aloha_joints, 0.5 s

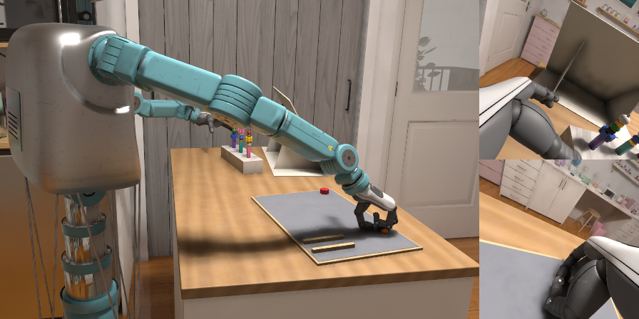R joints 69 64 -98 48 79 -24 51, 519 -643 4, 13 12 -99, 69 -73 0, 2, tips 18 34 106, 19 58 108, 6 44 68. L joints 52 14 3 35 77 -68 -6, 635 193 95, -8 -92 -37, -99 4 12, 96, tips 15 12 123, 21 -106 124, 4 -106 125. Torso joints 382. Base. Camera -360 -1256 463, 57 77 -27, 81 -59 2
[0.904, 0.249, 0.049, 0.603, 1.341, -1.182, -0.109, 1.00, 0.015, 0.012, 0.123, 0.021, -0.106, 0.124, 0.004, -0.106, 0.125, 1.199, 1.110, -1.712, 0.844, 1.376, -0.423, 0.891, 0.02, 0.018, 0.034, 0.106, 0.019, 0.058, 0.108, 0.006, 0.044, 0.068, 0.382, 0.000, 0.000, 0.000]

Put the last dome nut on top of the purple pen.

[0.903, 0.250, 0.049, 0.606, 1.340, -1.183, -0.107, 1.00, 0.015, 0.012, 0.123, 0.021, -0.106, 0.124, 0.004, -0.106, 0.125, 1.270, 1.186, -1.697, 0.964, 1.310, -0.500, 0.919, 0.00, 0.018, 0.037, 0.104, 0.019, 0.052, 0.105, 0.006, 0.045, 0.063, 0.382, 0.000, 0.000, 0.000]
